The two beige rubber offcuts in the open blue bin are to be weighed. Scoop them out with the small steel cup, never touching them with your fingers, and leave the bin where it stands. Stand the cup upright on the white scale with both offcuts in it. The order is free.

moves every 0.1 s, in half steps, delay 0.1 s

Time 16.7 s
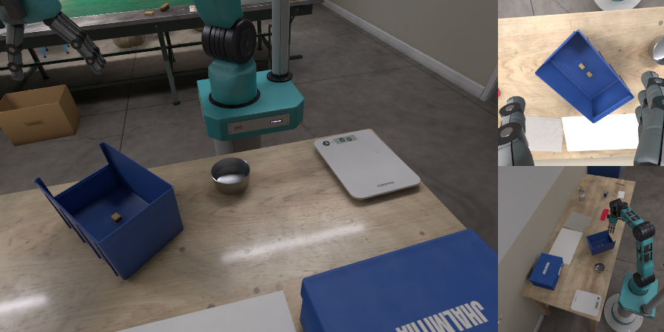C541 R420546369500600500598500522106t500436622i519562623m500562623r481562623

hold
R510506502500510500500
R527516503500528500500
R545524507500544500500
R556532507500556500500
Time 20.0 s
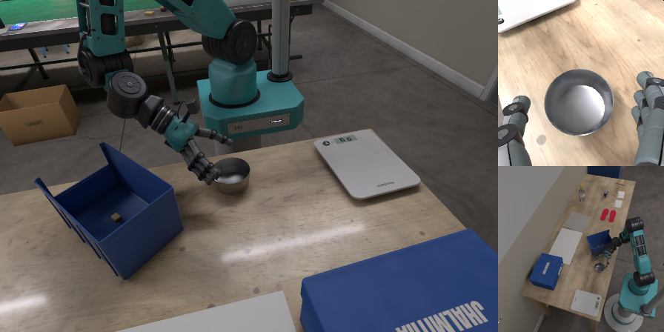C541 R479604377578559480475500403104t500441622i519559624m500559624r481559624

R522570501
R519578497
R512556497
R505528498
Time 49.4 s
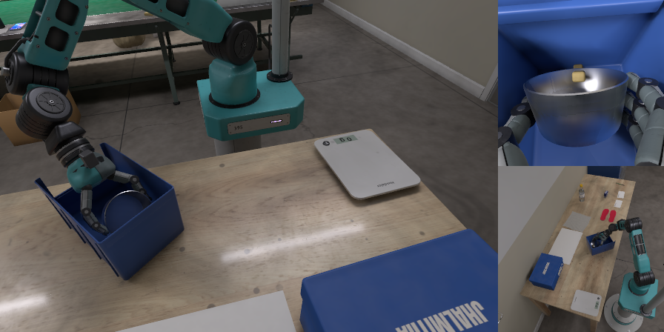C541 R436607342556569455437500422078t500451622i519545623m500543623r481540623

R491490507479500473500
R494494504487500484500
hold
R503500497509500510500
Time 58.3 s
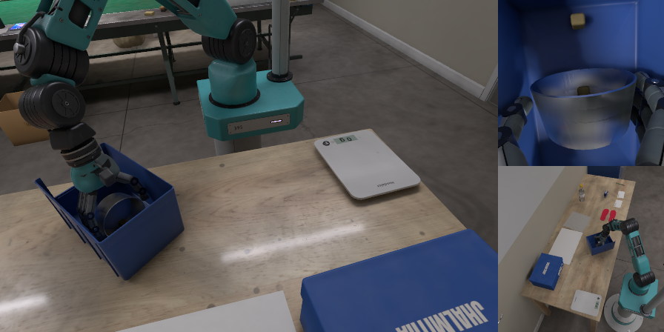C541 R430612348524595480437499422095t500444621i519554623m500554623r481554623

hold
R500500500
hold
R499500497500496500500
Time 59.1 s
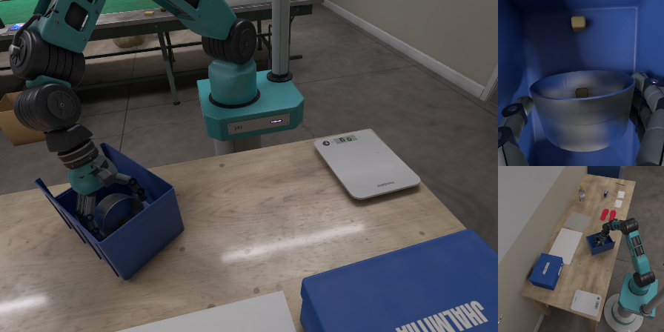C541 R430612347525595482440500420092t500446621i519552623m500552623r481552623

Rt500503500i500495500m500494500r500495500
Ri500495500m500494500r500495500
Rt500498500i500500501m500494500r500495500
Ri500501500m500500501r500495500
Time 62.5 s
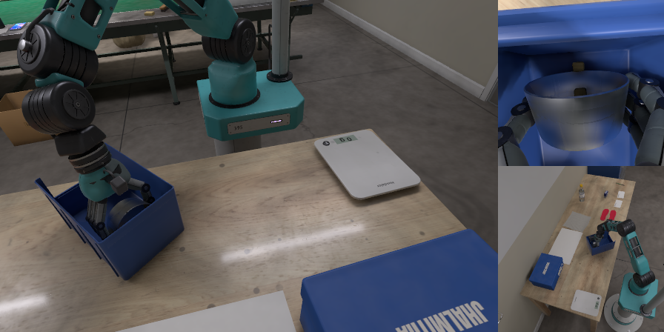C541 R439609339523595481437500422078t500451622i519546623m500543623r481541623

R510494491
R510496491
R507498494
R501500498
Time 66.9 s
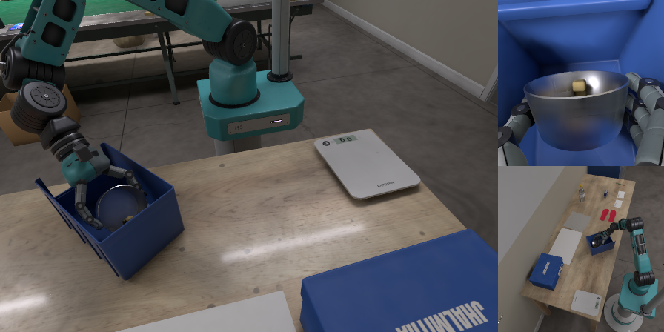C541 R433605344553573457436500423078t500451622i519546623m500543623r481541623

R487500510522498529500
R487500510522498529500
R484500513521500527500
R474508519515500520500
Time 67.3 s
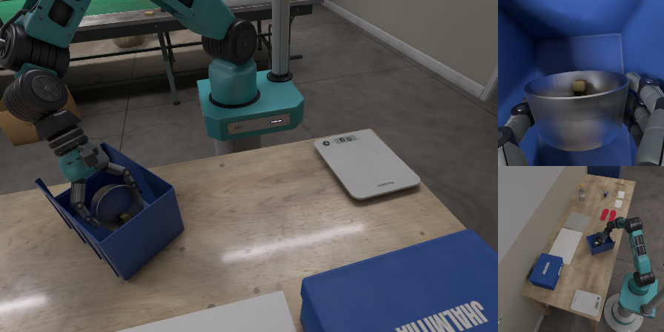C541 R430605346537588470437500422078t500451622i519546623m500543623r481541623

R466518529511500514500
R460524533509500510500
R460524533507500509500
R465522526504500506500
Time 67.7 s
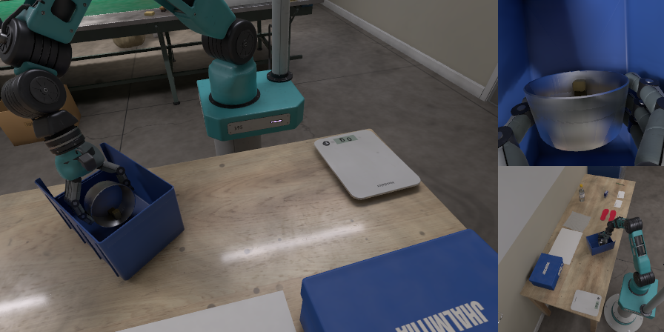C541 R423609352528593478437500422078t500451622i519546623m500543623r481541623

R474518519
R486512511
R496508505
R500504500502500501500
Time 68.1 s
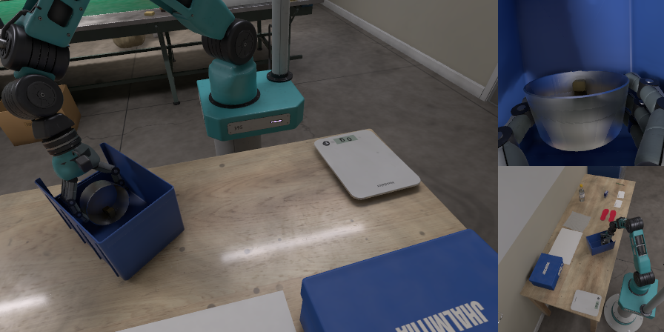C541 R418612356526594479437500422078t500451622i519546623m500543623r481541623

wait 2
Rt500526499i500486501m500485500r500485500
Rt500509500i500495500m500495500r500495500
Rt500499500i500501500m500501500r500501500
hold
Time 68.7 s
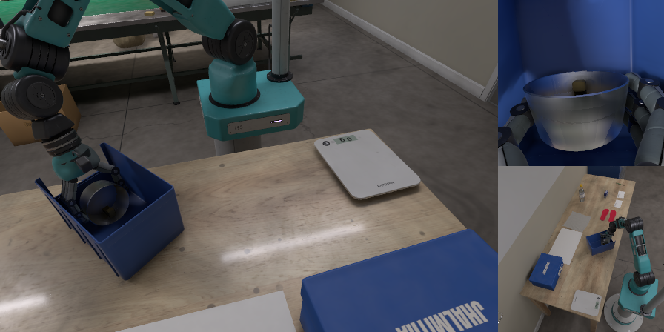C541 R418612356526594479437500422079t500450621i519547623m500544623r481542623

Ri500501500m500501500r500501500
Rt500500501i500501500m500501500r500501500
Rt500498500i500503500m500503500r500503500
Rt500495500i500506500m500506500r500508500
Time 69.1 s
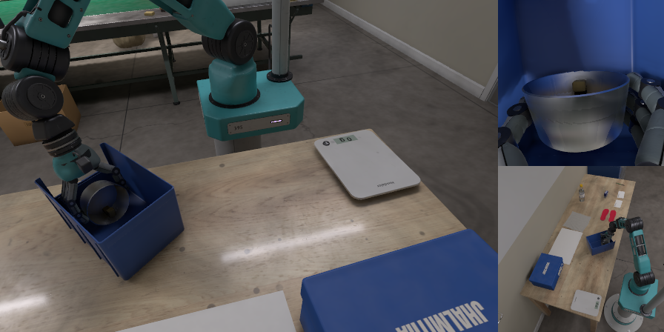C541 R418613356526594479437500422083t500448621i519548623m500545623r481543623

Rt500494500i500508500m500508500r500510500
Rt500497500
Ri500503500
Rt500501500i500499500
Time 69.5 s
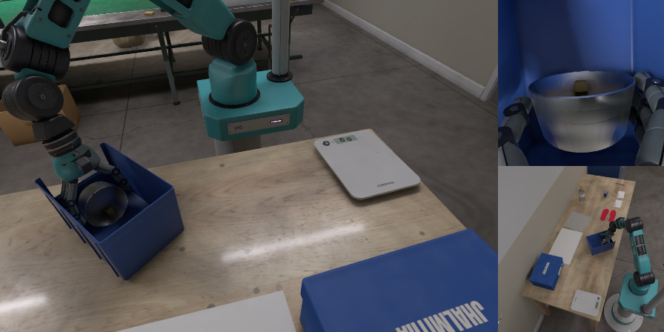C541 R418613356526594479437500422095t500444621i519556623m500553623r481553623

R500500500501500503500t500501500i500498500
R503500499510500513500
R505498498518500523500
R506498496522500529500
R503498497524500530500
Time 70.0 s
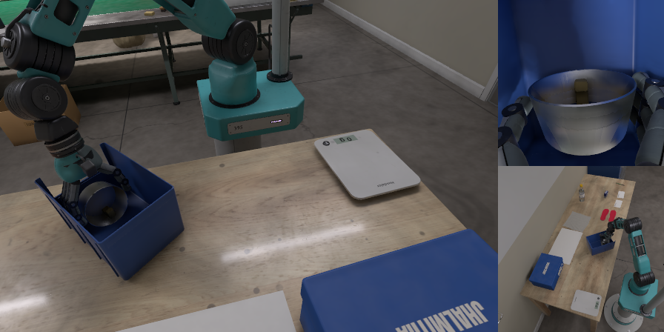C541 R418613356520596483437500422094t500444621i519554623m500553623r481553623

R505498498526500531500
R505498498526500531500
R506500496526498531500
R504500495525498533500
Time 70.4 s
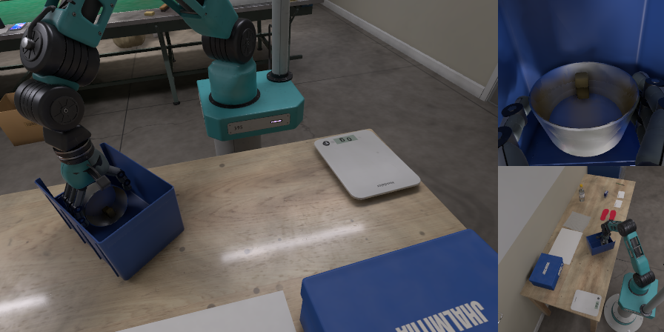C541 R419612356497600503437500422094t500444621i519554623m500553623r481553623

R506502496525500533500
R505502498523500532500
R505500498524500530500
R503500497524500530500
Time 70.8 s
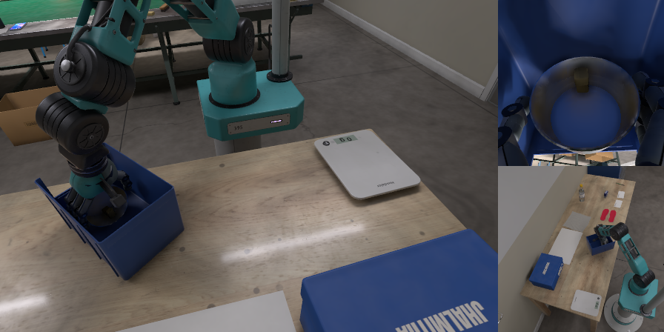C541 R419612355478596518437500422094t500444621i519554623m500553623r481553623

R503502499515500520500
hold
hold
Rt500502500i500498500m500498500r500499500
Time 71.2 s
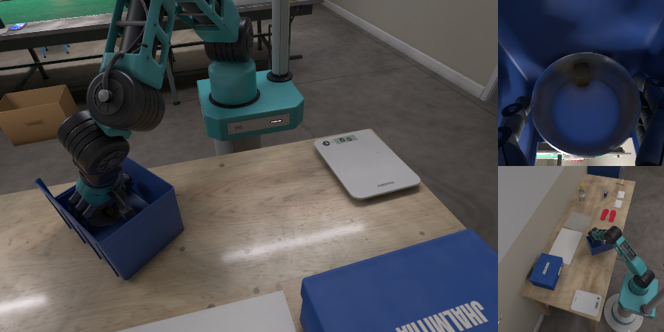C541 R420612355462588530437500422094t500444621i519554623m500553623r481553623

Rt500505500i500495500m500495500r500495500
Rt500505500i500495500m500495500
Rt500504500i500495500m500495500r500495500
Rt500503500i500495500m500495500r500495500
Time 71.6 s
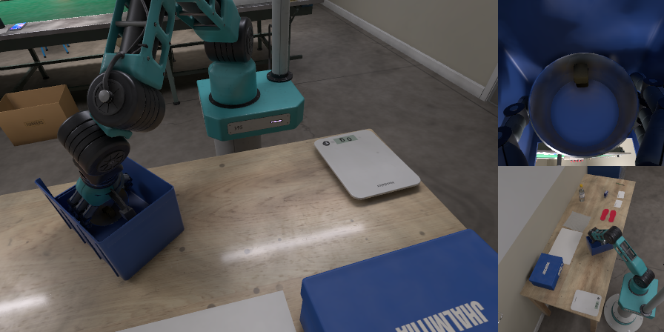C541 R420612355462588530437500422087t500448621i519550623m500550623r481550623

Ri500495500m500494500r500495500
Rt500503500i500495500m500494500r500495500
Rt500498500i500499500m500500501r500495500
Rm500501500r500495500
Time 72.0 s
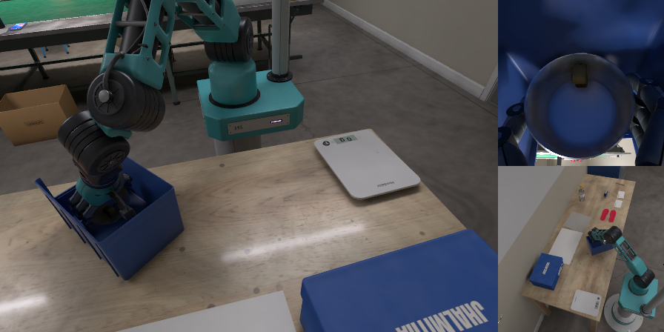C541 R420612355462588530437500422082t500449621i519546623m500546623r481545623

Rt500503500i500499500m500498500r500499500
Rt500511501i500495500m500494500r500498500
Rt500518501i500492500m500491500r500495500
Rt500520501i500490501m500490501r500491501
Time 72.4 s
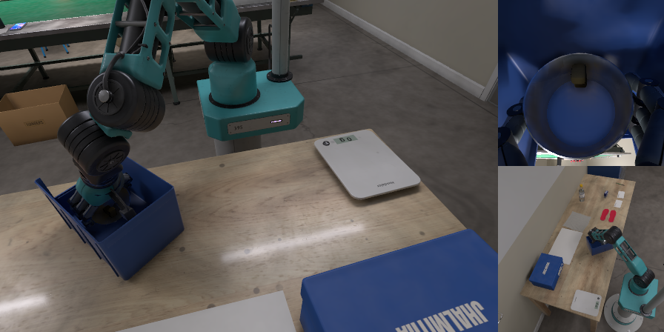C541 R420612355462588530437500422081t500450621i519545623m500545623r481543623

Ri500490501
Rt500519500i500488500m500488500r500490500
Ri500488500
Rt500519500
R500496500499500497500
R497476503492500488500
R491452507482500477500
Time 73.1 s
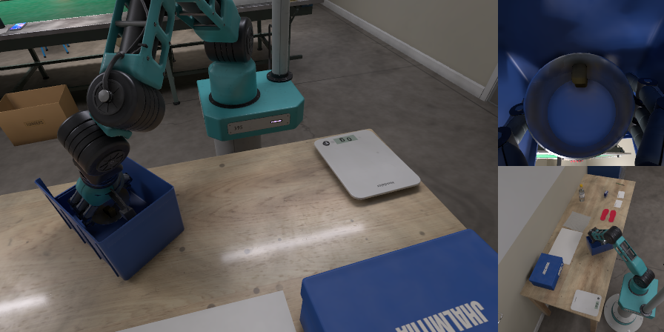C541 R420612355463588530437500422079t500451621i519544623m500544623r481542623

R486434511471500466500
R486426511466500457500
R487422510465500454500
R488422508465500454500
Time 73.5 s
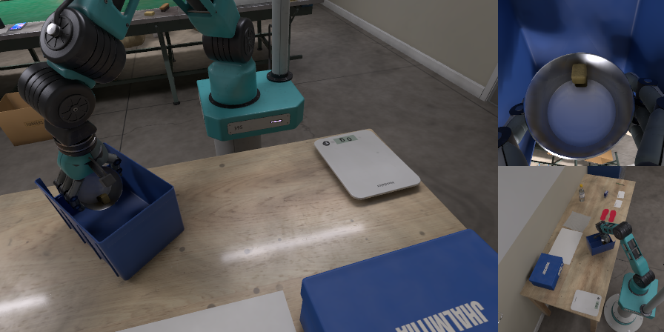C541 R418601357483598513438500422079t500451621i519544623m500545623r481542623

R491422507464500454500
R498424510464500454500
R530432515469496460500
R568444519475492467500
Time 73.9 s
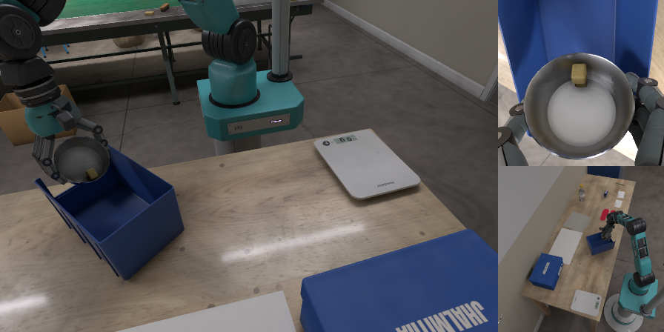C541 R417585358515598488438500422079t500451621i519544623m500544623r481542623

R594456519483490475500
R602468521487488479500
R607474520491488485500
R605478520493488486500
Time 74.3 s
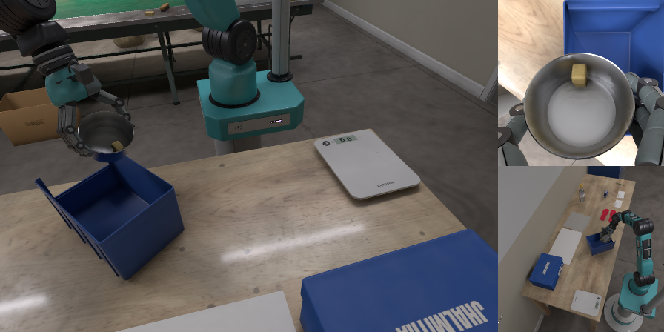C541 R435575362534591477443500418079t500451621i519544623m500544623r481542623

R605480520492488488500
R604482521494488489500
R606482522494488489500
R607484520494488489500
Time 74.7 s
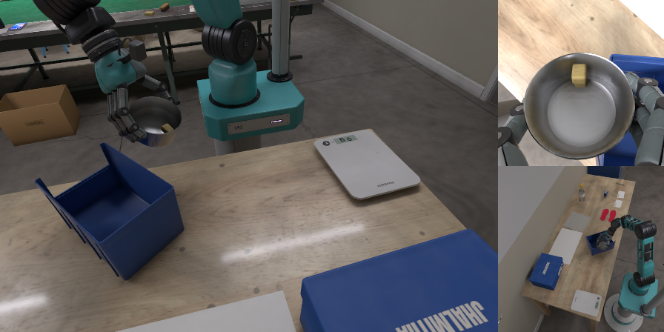C541 R457571366543587475450500413079t500451621i519544623m500544623r481542623

R607486520496488489500
R607488520496488489500
R608492519496488489500
R608496519496486489500
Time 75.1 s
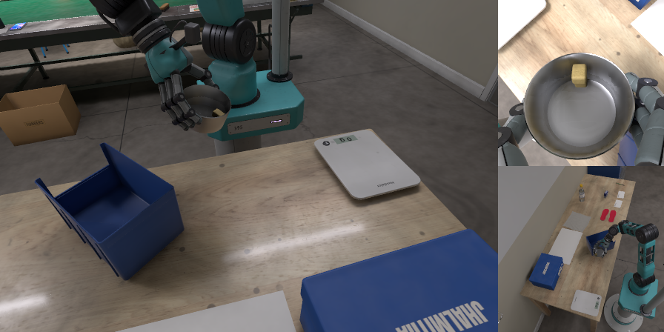C541 R476568369550583476457500410079t500451621i519544623m500544623r481542623

R607500520497486488500
R607506520497486488500
R607512520497486488500
R605516520497486488500
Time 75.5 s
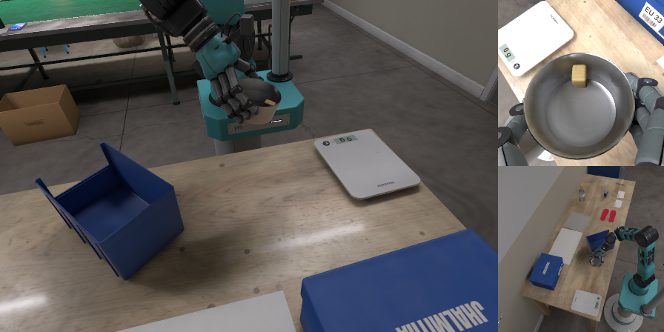C541 R499568373559578479466500406079t500451621i519544623m500545623r481542623

R605524520497486488500
R603530519497486488500
R599540517497484488500
R597546518497484488500
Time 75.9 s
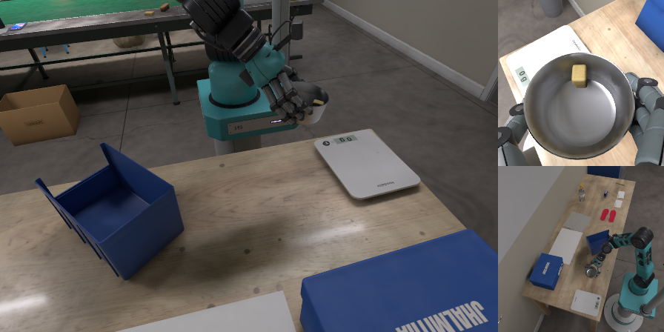C541 R524573378568572484477500403079t500451621i519544623m500545623r481542623

R593554517498486488500
R590558518498486488500
R587564516498486488500
R587566516498486488500
